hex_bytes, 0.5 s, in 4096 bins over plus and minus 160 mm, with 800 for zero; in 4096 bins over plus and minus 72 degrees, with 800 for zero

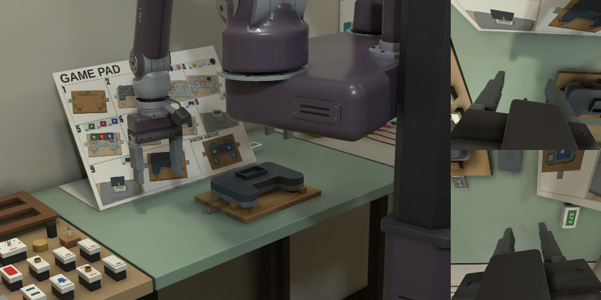R 110 473 1539, -1 100 -1, -76 0 65, 44. L -150 464 1262, 0 100 0, 86 0 51, 72. Base. Camera 546, -1 32 95, 100 4 0

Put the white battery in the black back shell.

796C659118058018898818067FC8038008008003C8800800800
